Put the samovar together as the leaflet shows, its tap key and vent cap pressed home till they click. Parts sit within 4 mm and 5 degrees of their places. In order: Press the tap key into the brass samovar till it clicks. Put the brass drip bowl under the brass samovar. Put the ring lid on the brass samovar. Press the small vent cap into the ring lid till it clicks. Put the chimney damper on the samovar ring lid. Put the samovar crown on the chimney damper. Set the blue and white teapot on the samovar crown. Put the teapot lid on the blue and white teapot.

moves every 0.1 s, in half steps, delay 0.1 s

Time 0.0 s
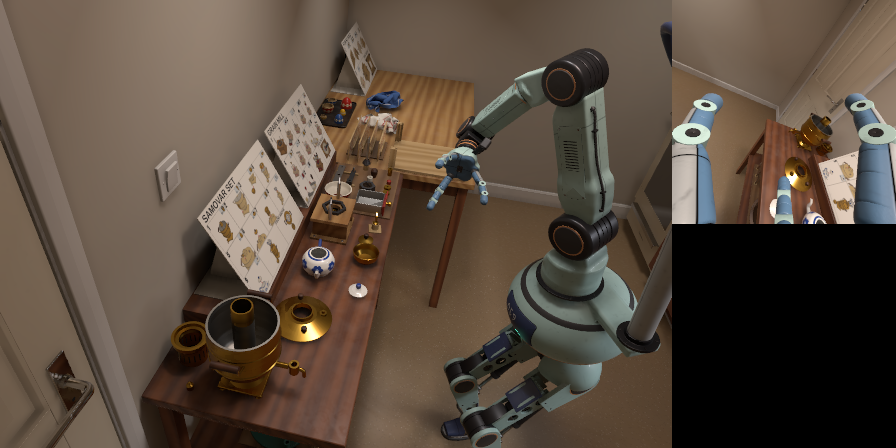C537 R583664506461518410408497539142t500418647i571541647m429541647e635590509

hold
B502502500
B507506500
B515512500
B522519500
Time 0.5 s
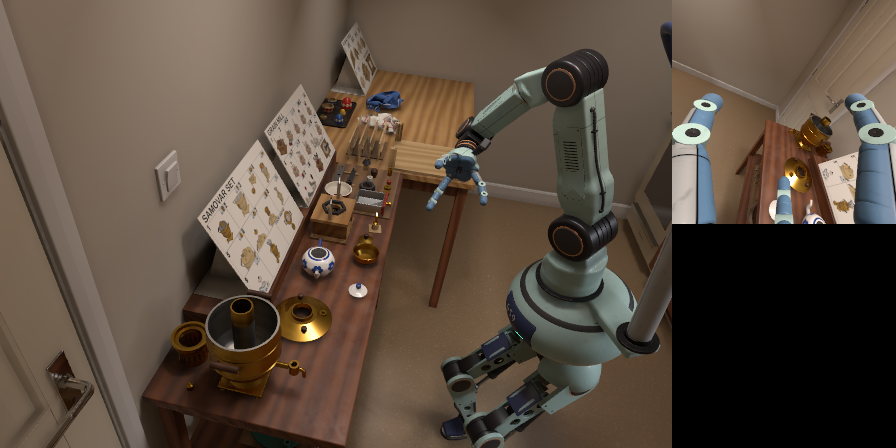C537 R580664502461518410408497539142t500418647i571541647m429541647e632590506

B529525499
B534529499
B537532500
B540534500
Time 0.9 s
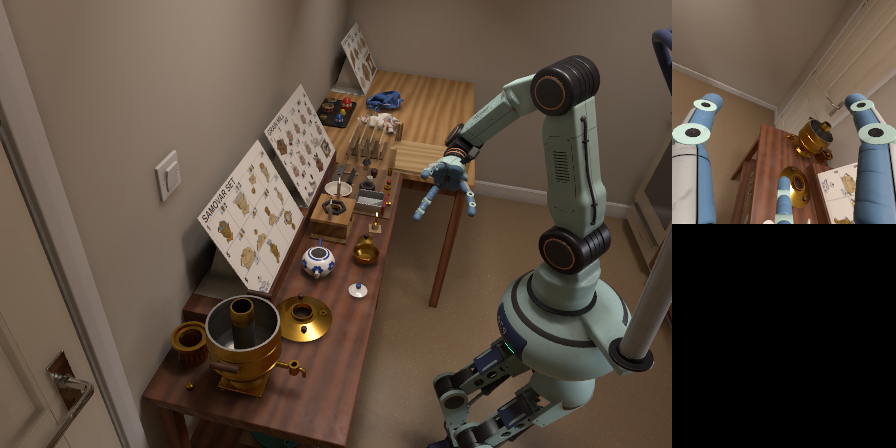C537 R567664487461518410408497539142t500418647i571541647m429541647e620590492

B541535499
B541534499
B539533500
B536531500
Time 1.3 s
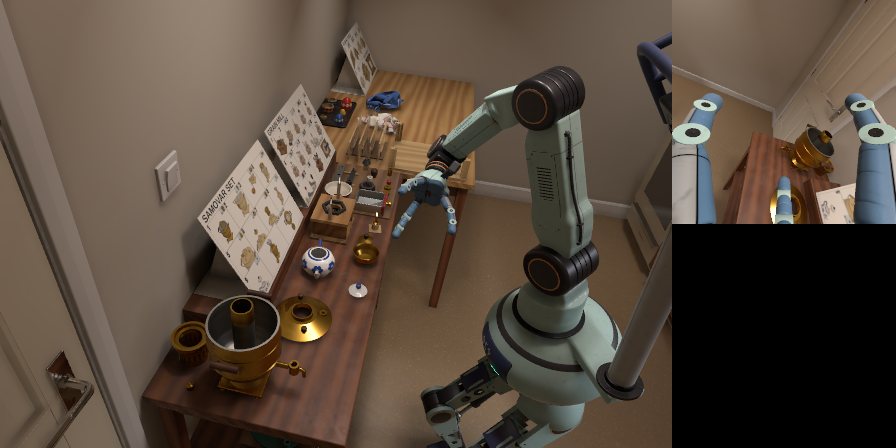C537 R554664471461518410408497539142t500418647i571541647m429541647e605590474

B531527499
B526522499
B520516500
B512510500
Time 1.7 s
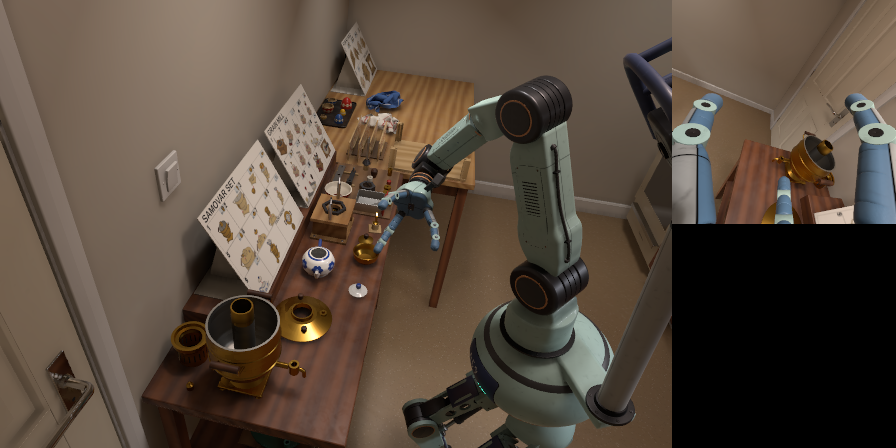C537 R543664458461518410408497539142t500418647i571541647m429541647e596590462

B505505500
hold
hold
hold
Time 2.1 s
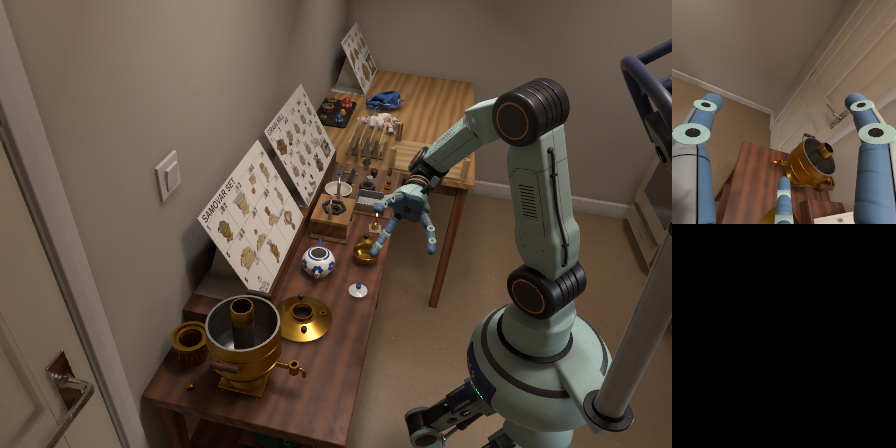C537 R543664458461518410408497539142t500418647i571541647m429541647e595590460

hold
hold
hold
hold
R501508519503500499500t500502501i497499501m503499501
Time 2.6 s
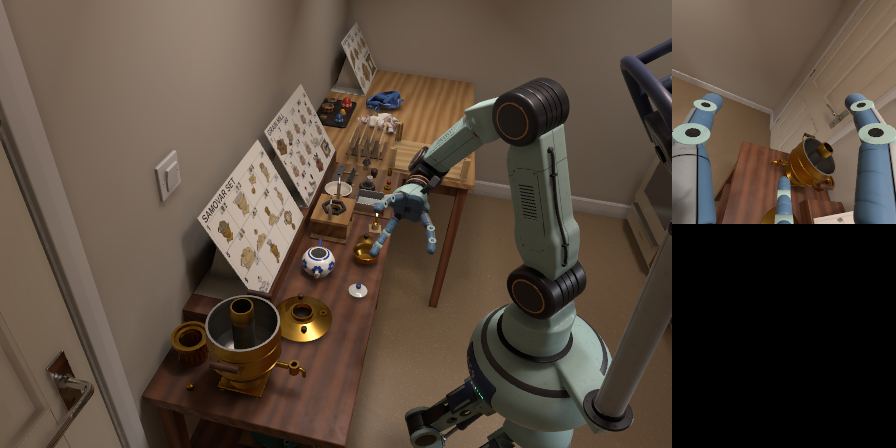C537 R543664458461518410408497539142t500418647i571541647m429541647e595590460

R502520539508498497500t500507502i491495503m509495503
R502528560513496498500t500504501i495497502m505497502
R505534573515496497500t500512503i485491504m515491504
R506538580519496494500t500501499i501500498m499500498
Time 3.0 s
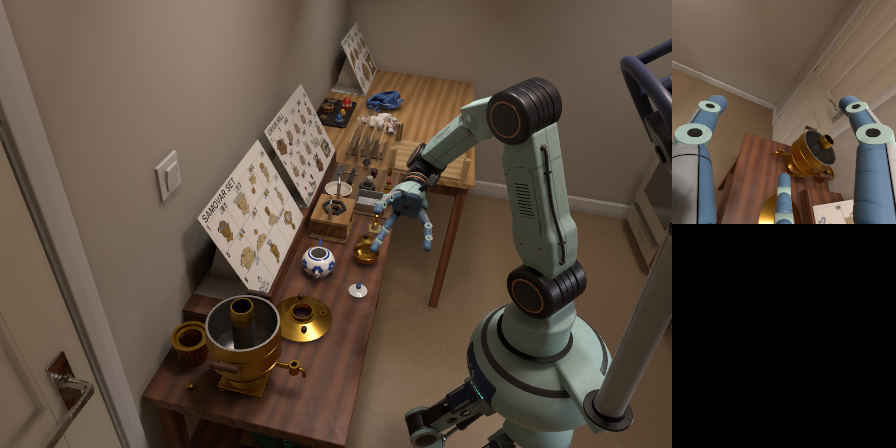C537 R543668468463524410407496537134t500424648i564537649m436537649e592593468

R505538581522496493500t500500499i500500499m500500499
R503536581523496494500t500510501i487493501m513493501
R503536581525496495500t500502499i501501498m499501498
R503538581526496493500t500501498i503502497m497502497
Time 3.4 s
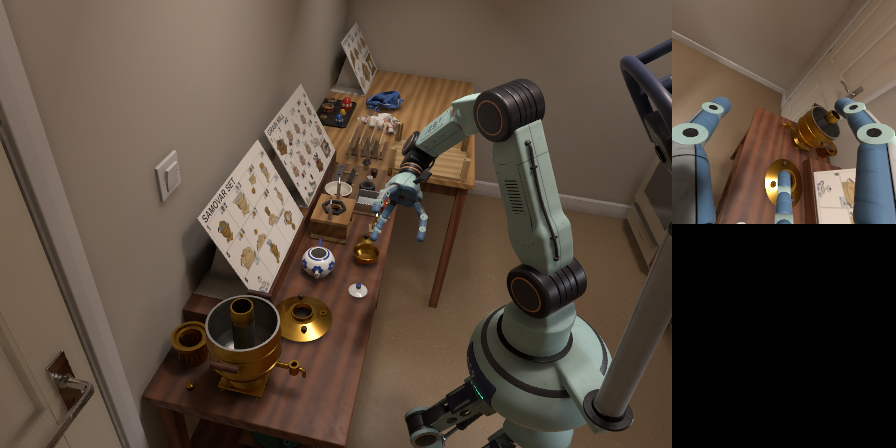C537 R545677486467540414406494534114t500432649i555532650m445532650e590598478

R505538581528494494500t500499498i504502498m496502498
R505538581529494493500t500514500i484491501m516491501
R503538581529494493500t500505499i498499499m502499499
R504540583531494492500i500500498m500500498
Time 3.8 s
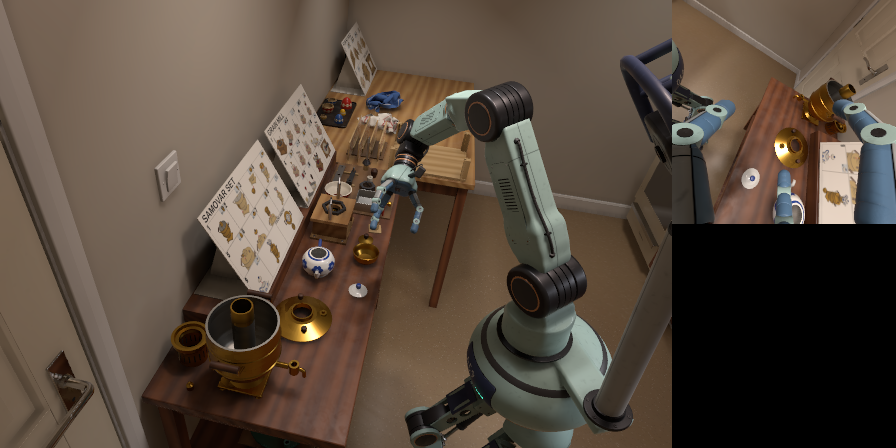C537 R546686504473558423404493528105t500438648i552530649m448530649e588603486

R505540581531494492500t500501500i500500499m500500499
R505540581531494493500t500501500i500500499m500500499
R502540582532494494500t500506500i491494500m509494500
R503538581533494493500t500516500i478487499m522487499
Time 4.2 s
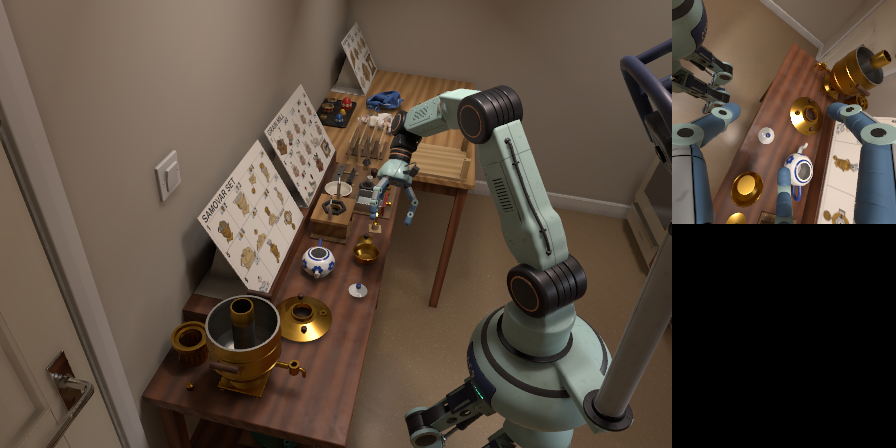C537 R547696524481576438402492520104t500439647i552530647m448530647e587608492

R503540581533494493500t500503500i496498500m504498500
R503542581531494492500t500512499i488493498m512493498
R503542581531494492500t500497500i507504500m493504500
R502542578531496493500
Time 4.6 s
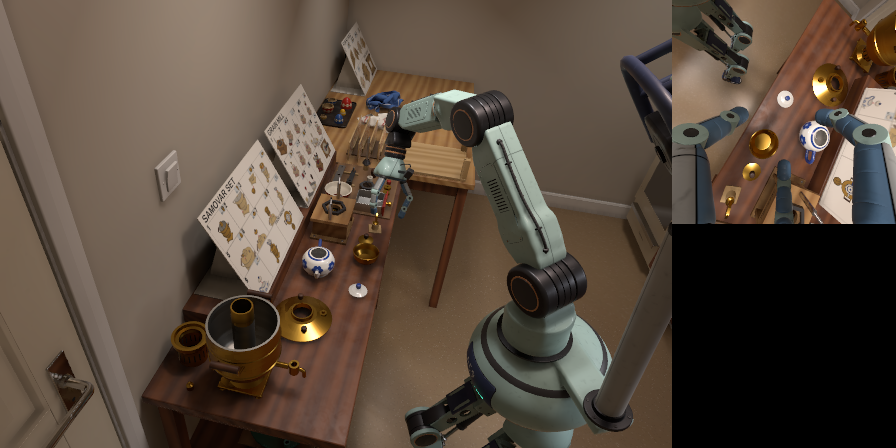C537 R548706543488589457401494514077t500451647i539523646m461523646e585613497

R502542578531496493500t500497500i506503500m494503500
R503542581529494493500
R503544581528494494500t500504500i497499500m503499500
R502546578528496494500t500506499i491495499m509495499
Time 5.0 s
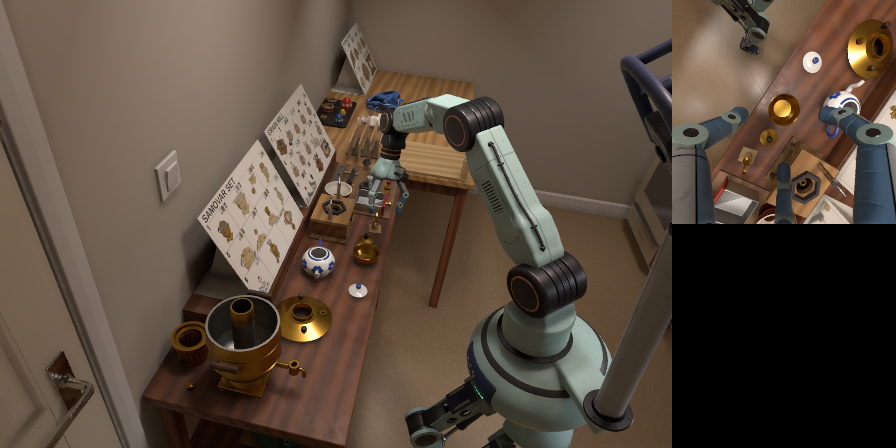C537 R549714558493596473401496509088t500448647i545526646m455526646e583620503

R504546574526496493500t500504500i496498500m504498500
R504546574523496494500t500506499i493496499m507496499
R502548573522496496500t500514498i485491497m515491497
R502550569520496497500t500503500i496498500m504498500
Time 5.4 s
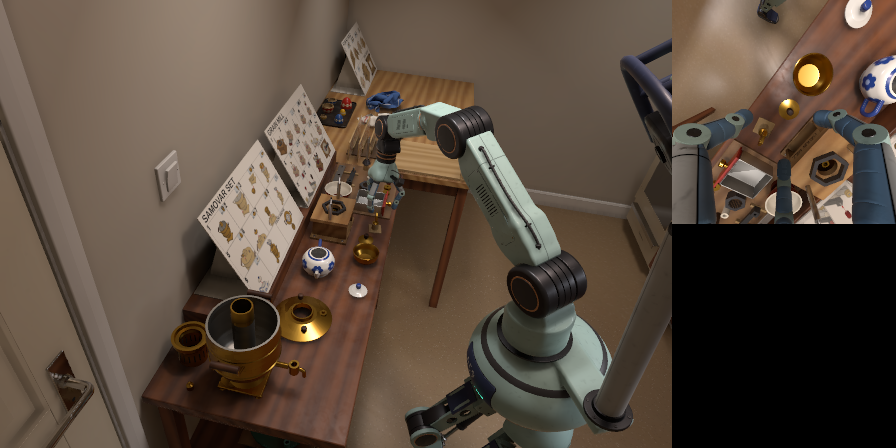C537 R550726577498600491400499505065t500458646i534520645m466520645e581629509

R502548560515496497500t500499501i503502501m497502501
R501544546510498498500i507504502m493504502
R500534530
R500520513
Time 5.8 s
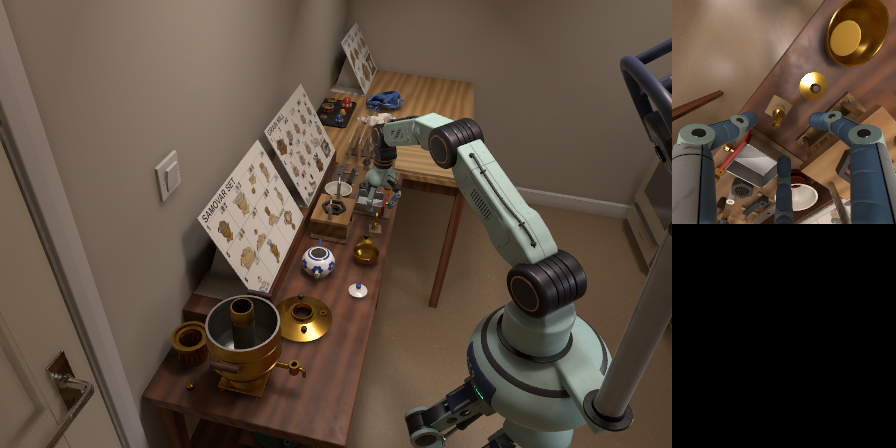C537 R550735588500600498400500503069t500457647i537521647m463521647e581638515

hold
hold
hold
hold
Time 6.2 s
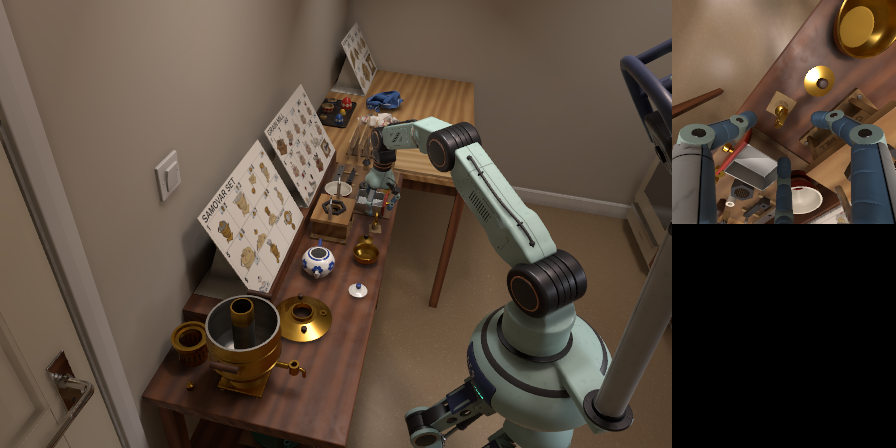C537 R550736588500600499400500503070t500457647i537522647m463522647e580639515

R502514501503502499500i499500500m501500500
R503530499t500506499i493496499m507496499
R501536498t500505500i496497500m504497500
R500534500t500505500i496497500m504497500
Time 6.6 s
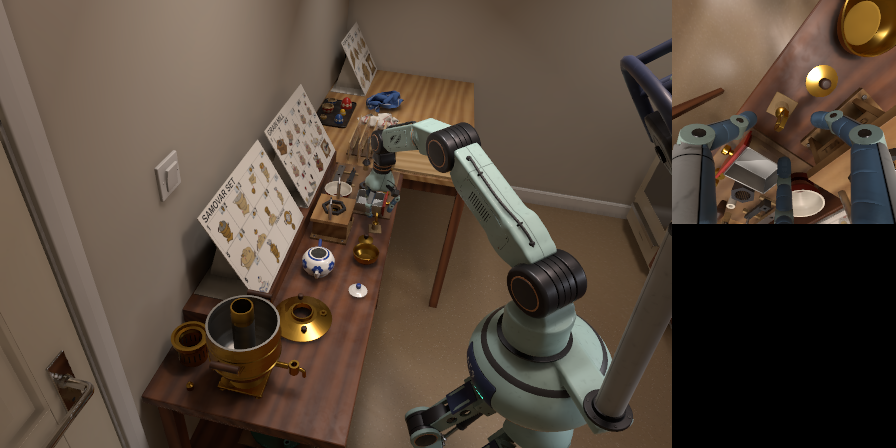C537 R551740588500600500400500504063t500460646i534520646m466520646e580641516

R500528500t500504500i497498500m503498500
R500522500t500506499i491495498m509495498
R500512500t500502500i498499500m502499500
Rt500507499i491495498m509495498
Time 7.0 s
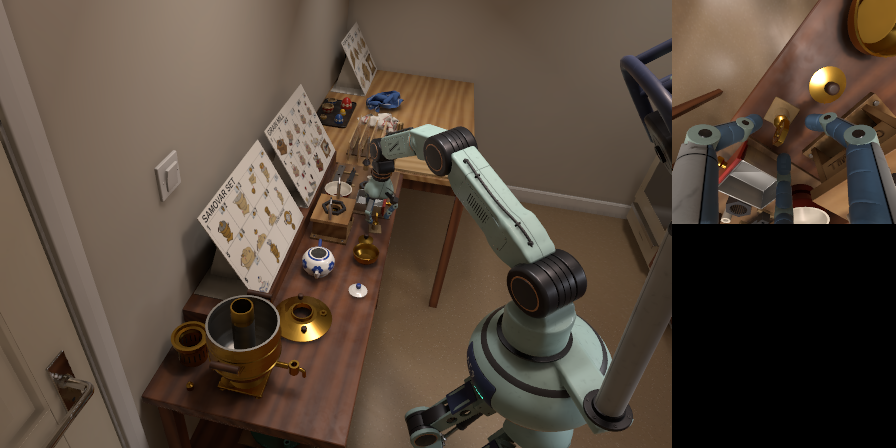C537 R550745588500600500400500504049t500466646i528516646m472516646e579643517

Rt500499501i503502501m497502501
Rt500499501i501501501m499501501
Rt500499501
Rt500504500i498499500m502499500
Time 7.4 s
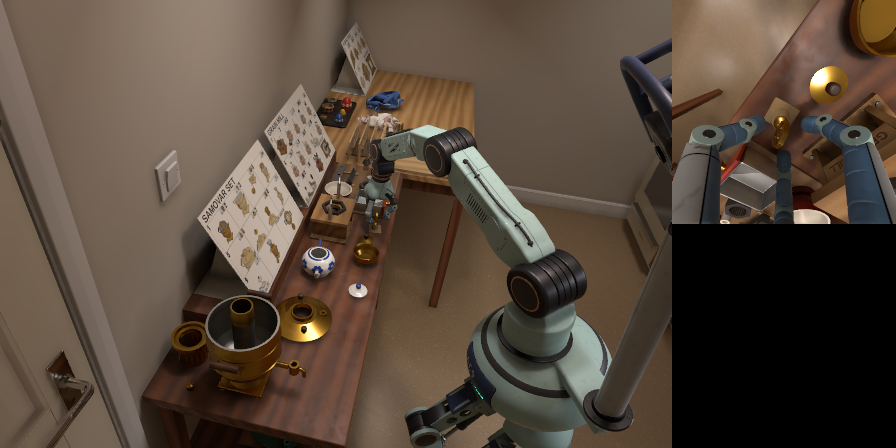C537 R550746588500600500400500504049t500467647i528516646m472516646e579643517

Rt500507498i492495497m508495497
Rt500503500i498499500m502499500
Rt500507498i491495497m509495497
Rt500502501i500500502m500500502
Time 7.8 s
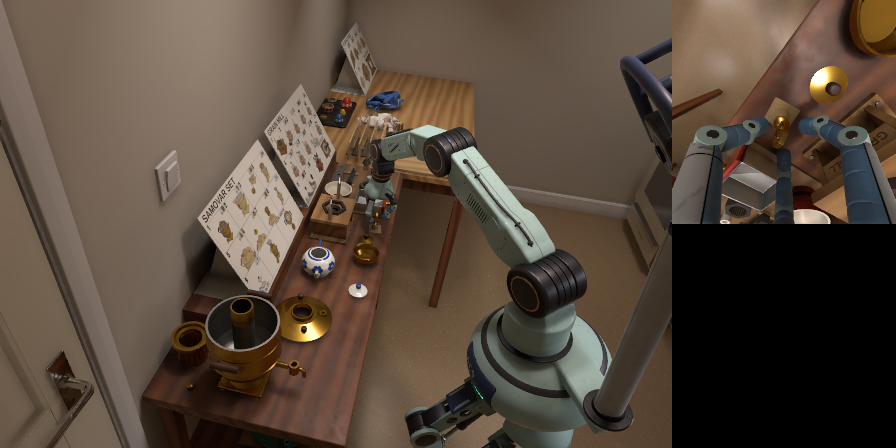C537 R550746588500600500400500504039t500472646i523514645m476514645e579643517

Rt500505498i494496498m507496498
Rt500501501i500500502m500500502
Rt500506498i493496497m507496497
Rt500500502i501501502m499501502
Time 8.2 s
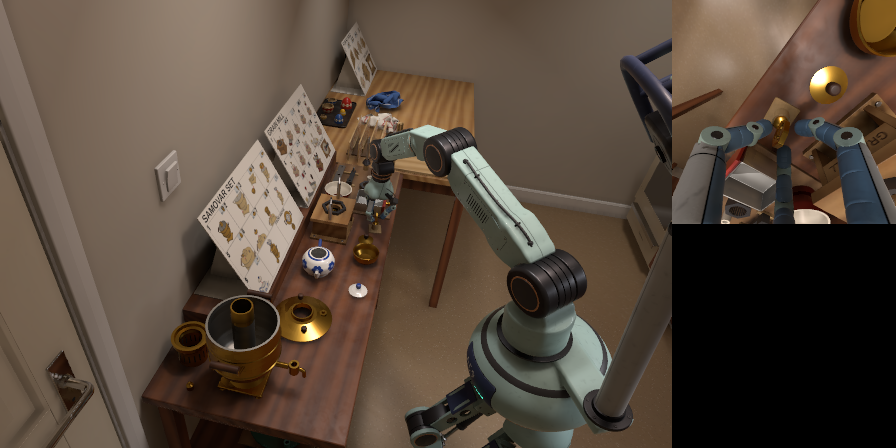C537 R550745588500600500400500504029t500477645i519511646m481511646e579643517

Rt500505498i493496497m508496497
Rt500500502i501500502m499500502
Rt500504499i495497498m505497498
Rt500499501i503501502m497501502
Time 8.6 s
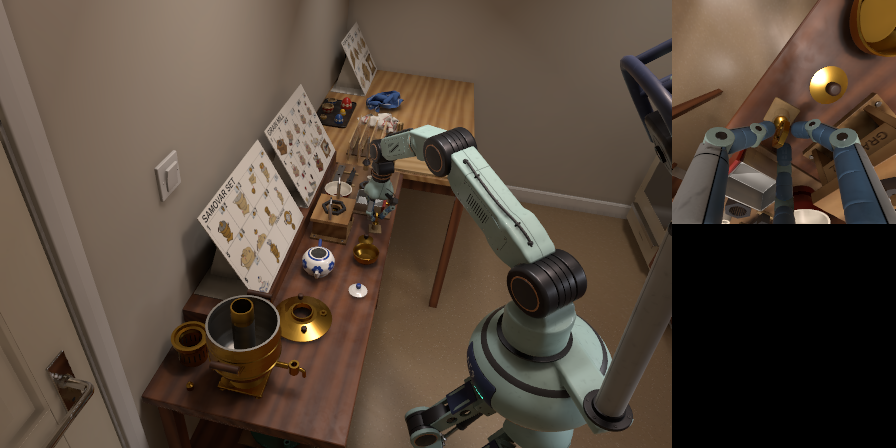C537 R550745588500600500400500504021t500480646i516509645m485509645e579643517

Rt500499501
Rt500499501i503502502
Rt500505498i494497497m506497497
Rt500503500i498499500m502499500
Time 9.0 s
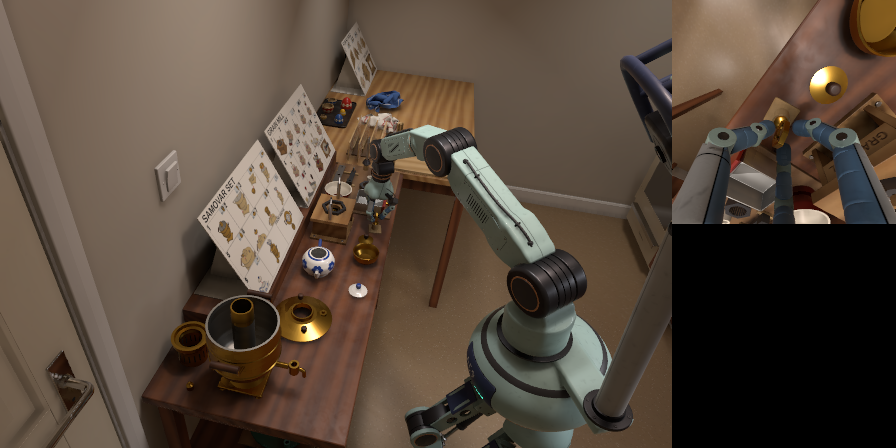C537 R550745588500600500400500504018t500483645i515508645m486508645e579643517

Rt500506498i492496497m508496497
Rt500511495i486492493m513492493
Rt500498501i502501501m498501501
hold
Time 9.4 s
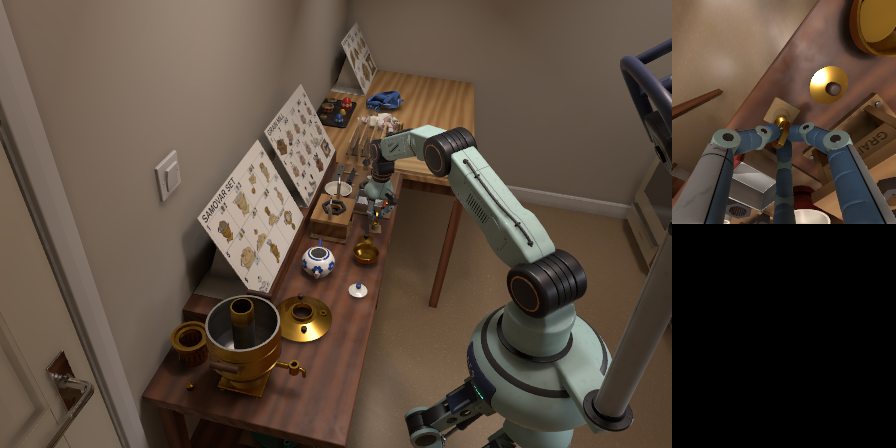C537 R550746588500600500400500504009t500485645i510506644m490506644e579643517

Rt500504499i499498500m501498500
Rt500513493i485491491m515491491
Rt500518490i478487485m522487485
Rt500518489i481488485m519488485
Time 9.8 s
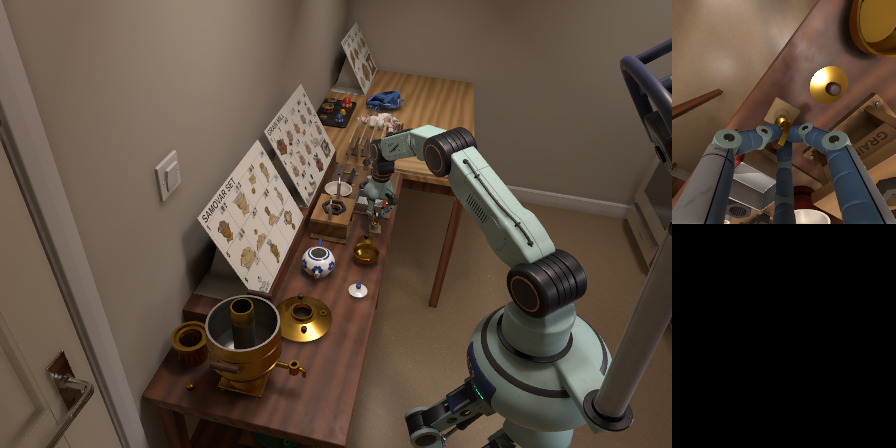C537 R550746588500600500400500504002t500488644i506505642m494505642e579643517

Rt500523485i478485480m523485480
Ri476485478m525484478
Rt500523485i475484477m525484477
Rt500523485
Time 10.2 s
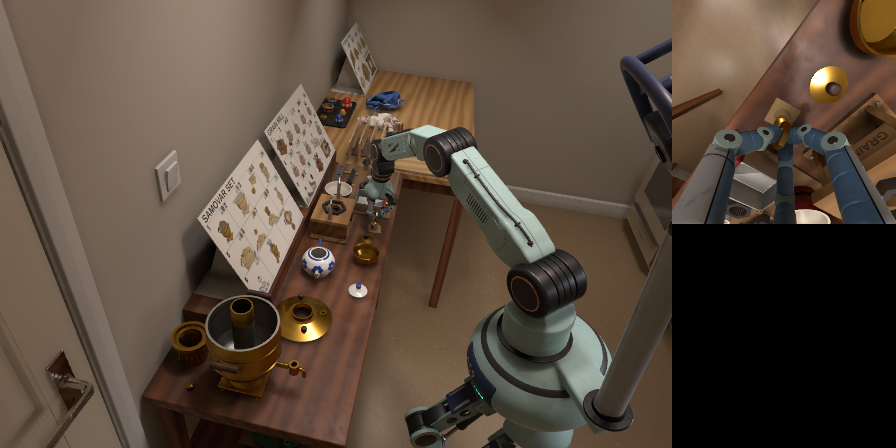C537 R550746588500600500400500504001t500489644i506505642m495505642e579643517

hold
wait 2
R501484498
R499466493
R498456478
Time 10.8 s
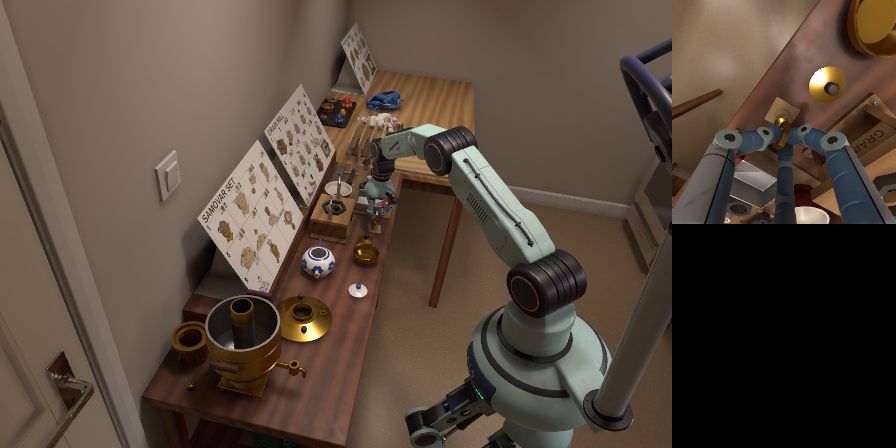C537 R550741587500600500400500504001t500489644i506505642m495505642e580641516

R495456461
R489462443500502500500
R484468426
R481472411498502499500
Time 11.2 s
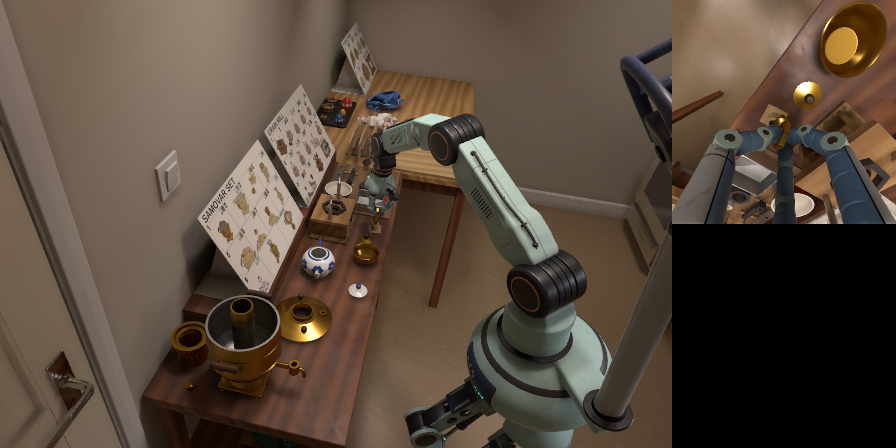C537 R548734576500600500400500505001t500489644i506505642m495505642e579628507

R481476402498504499500
R478478396
R476480395500502500500
R472482397501504498500
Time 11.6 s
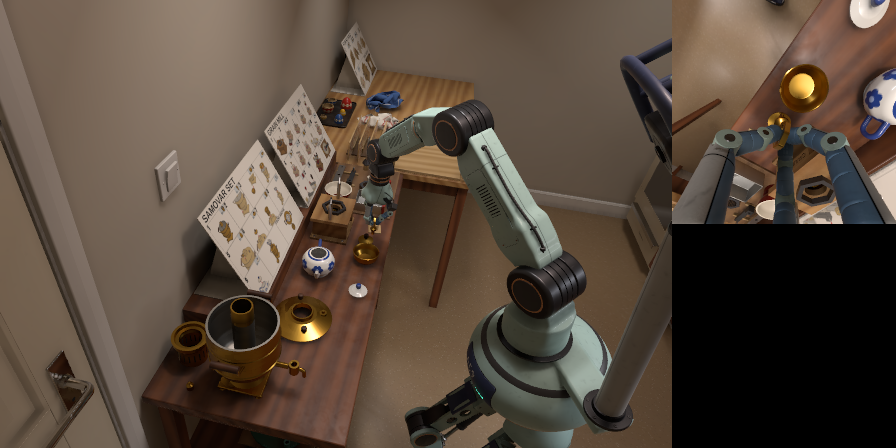C537 R544729554500600501400500507001t500489644i506505642m495505642e577614492

R471484397
R471484397498504499500
R470486398
R468486397498504499500
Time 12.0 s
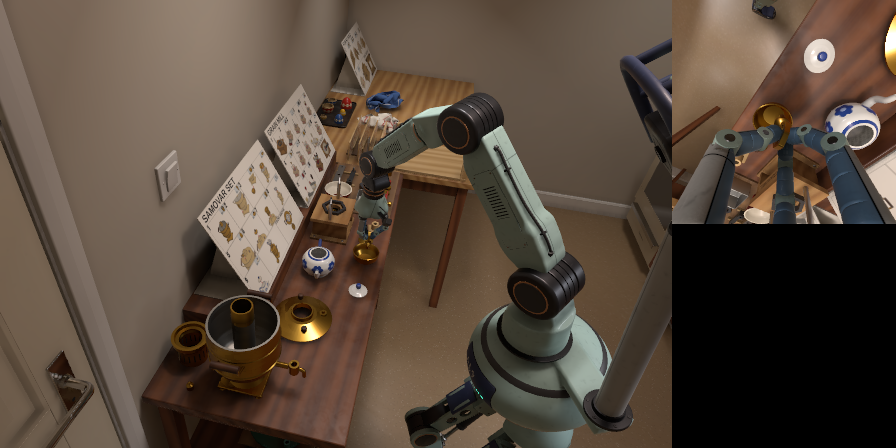C537 R538726531501600502400501510001t500489644i506505642m495505642e576606478

R466486396500504500500
R464486397499504502500
R464488397497504501500
R463490399498504499500
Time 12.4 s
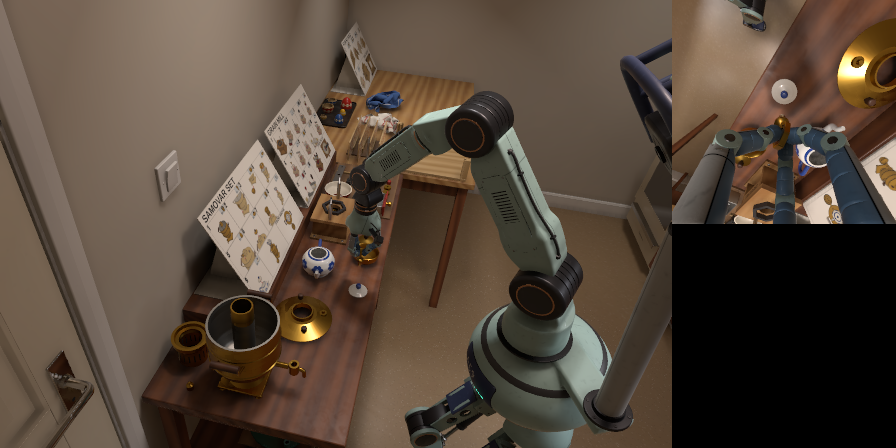C537 R531723509501600502401500513001t500489644i506505642m495505642e576600465

R461490398500504500500
R460490400500504500500
R457490401
R455492400497504501500
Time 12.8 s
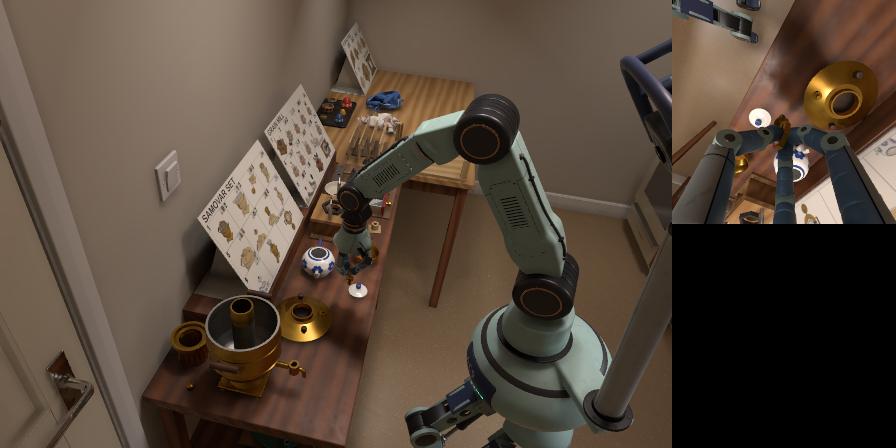C537 R521721484501600503401501516001t500489644i506505642m495505642e576598455

R454492402
R454492402500504500500
R454494403
R451496404497502501500
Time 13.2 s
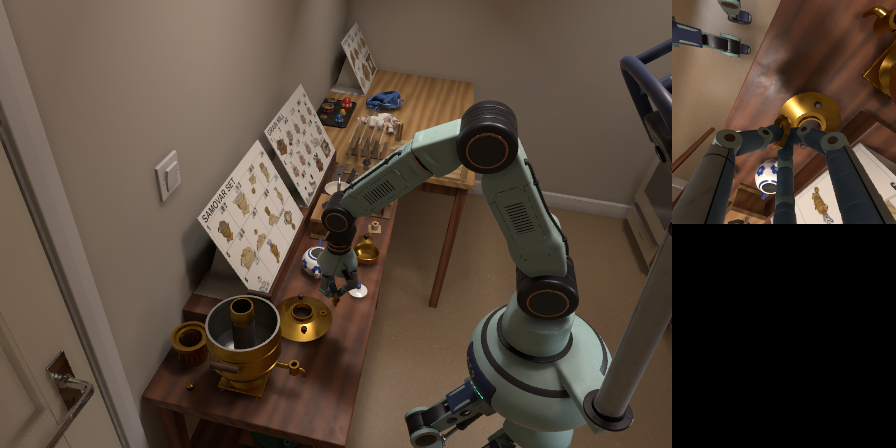C537 R511719463502600504402501519001t500489644i506505642m495505642e573599447

R448498405497504501500
R447500407
R450502410500502500500
R457502423
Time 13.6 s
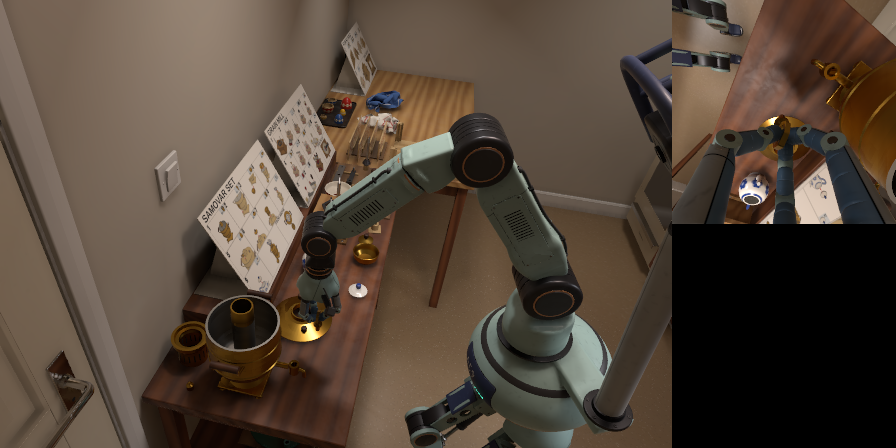C537 R501719445502600504402501521001t500489644i506505642m495505642e568602440

R463504438497502501500
R466508448
R470512455
R475514462
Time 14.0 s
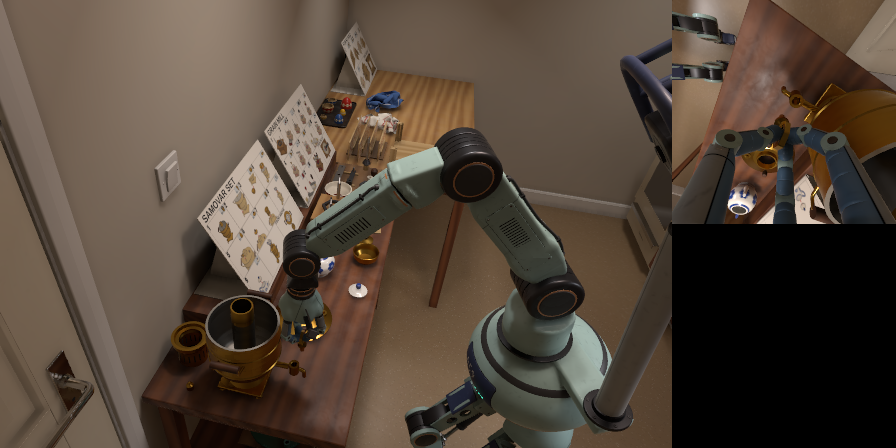C537 R494721433502600503402501522001t500489644i506505642m495505642e562607436

R482512470
R490506485
hold
R500500500
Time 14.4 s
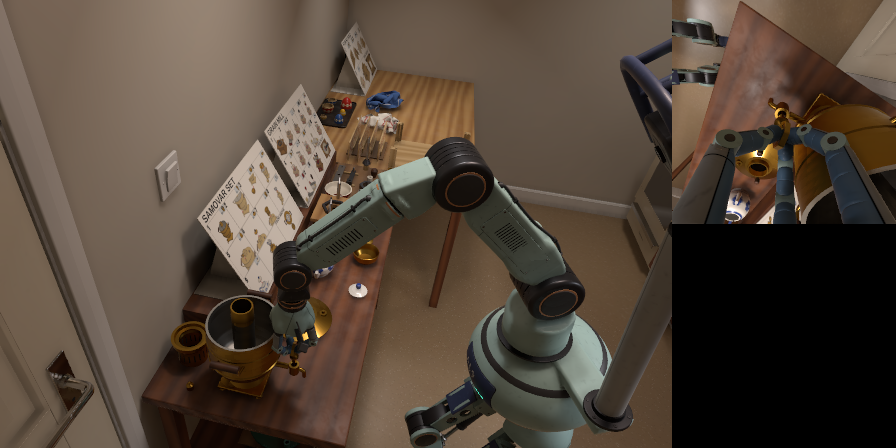C537 R491723429502600503402501522001t500489644i506505642m495505642e560609434

hold
hold
R501508503499502502500
R501514507496502503500
R502520505
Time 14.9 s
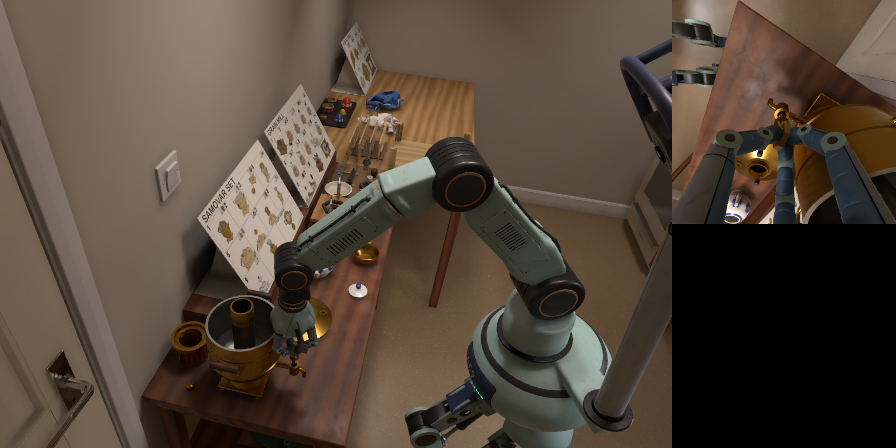C537 R491725430500600502403500523001t500489644i506505642m495505642e560609434

R501522503
R500520500
R500518500
R500518500
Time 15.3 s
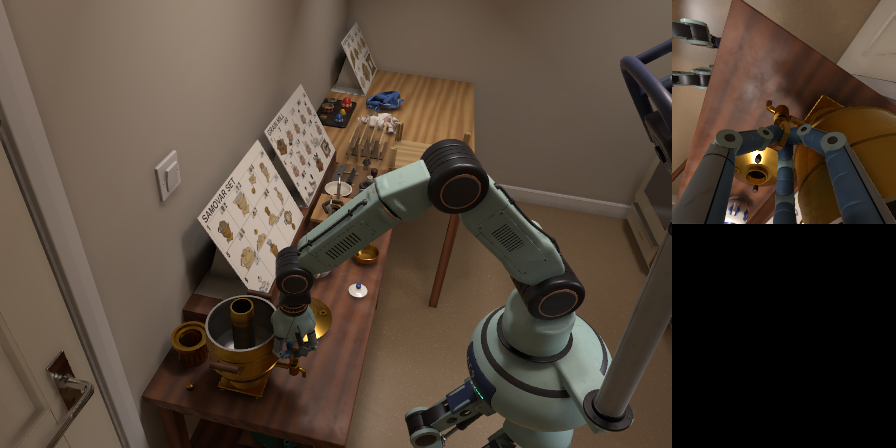C537 R492729430500600501403500523001t500489644i505505642m495505642e558611434

R500518500
R500518500
R500520500
R500518500
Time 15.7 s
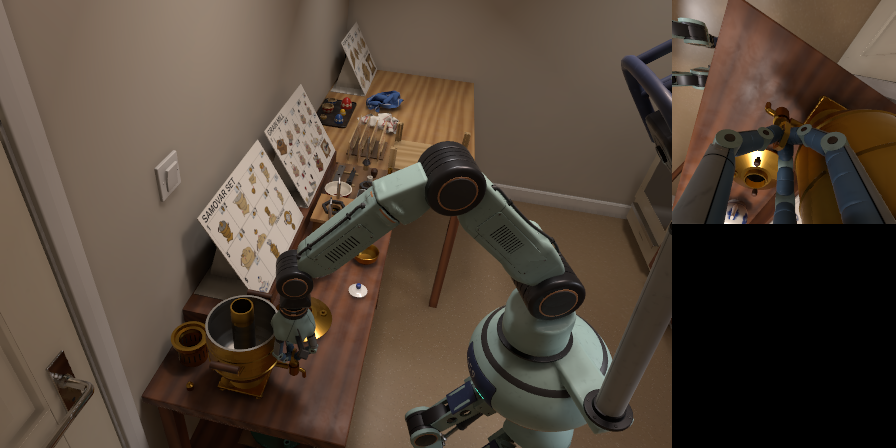C537 R491731430500600501403500523001t500489643i505505642m495505642e557612434

hold
R500504500
R500498500
R500496500
hold
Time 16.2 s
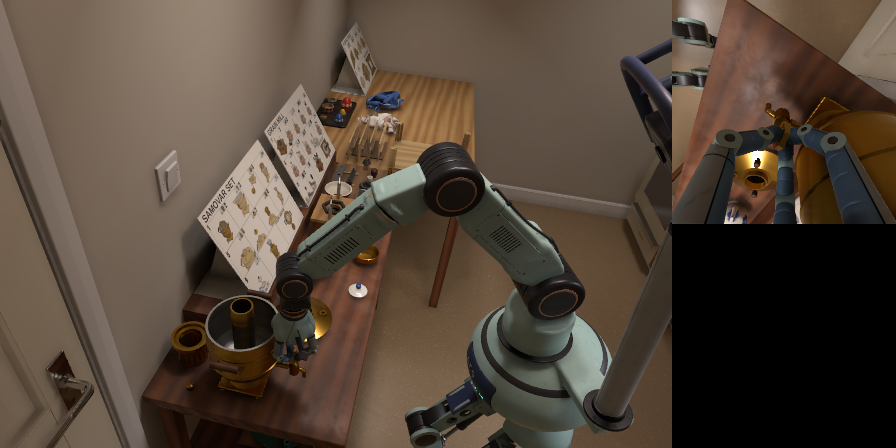C537 R491731430500600501403500523001t500489643i505505642m495505642e557612434

hold
R500498500
R500500500t500518489i480487484m519487484
Rt500506497i493495496m507495496
Rt500499500i501500500m499500500
Rt500497500i503501500m498501500
Rt500496500i504502500m496502500
Rt500492501i508504502m491504502
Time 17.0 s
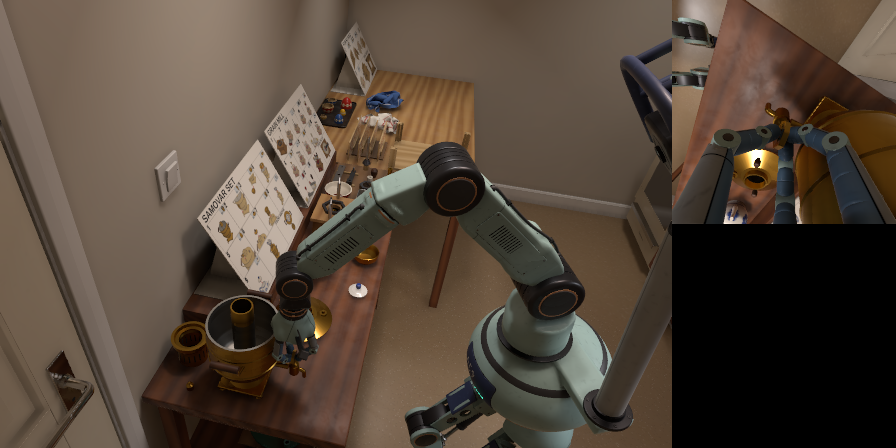C537 R491731430500600501403500523008t500485644i508507643m493507643e557612434

Rt500492502i510505503m488505503
Ri509504503m490504503
Rm494502502
Rt500499501
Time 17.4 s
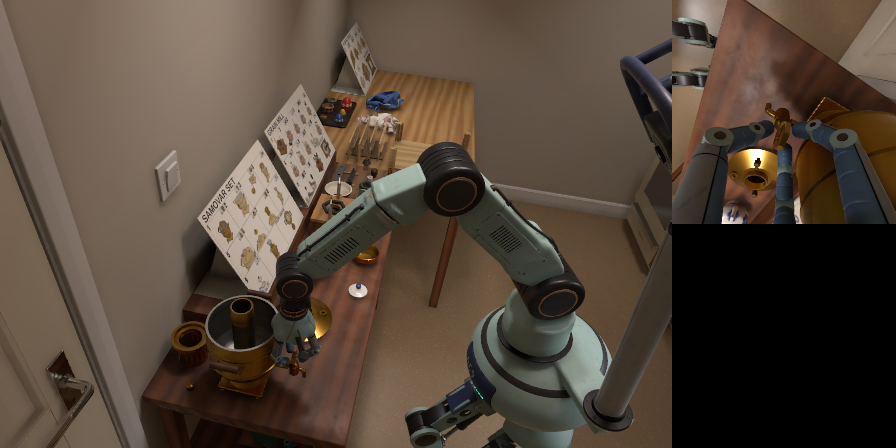C537 R491731430500600501403500523028t500478646i518511646m481511646e557612434

hold
hold
R500478500
R504456500
R527442501
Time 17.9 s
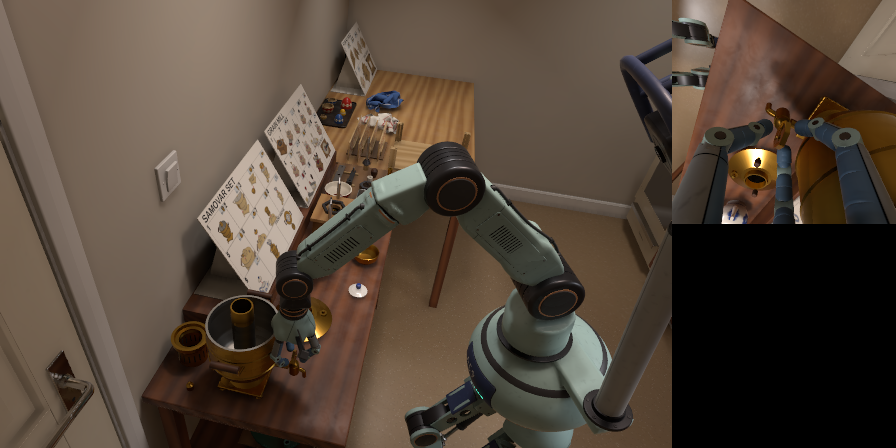C537 R492726430500600501403500523029t500477647i519512646m481511646e559610435

R552440500
R571444503
R575456508
R562468507
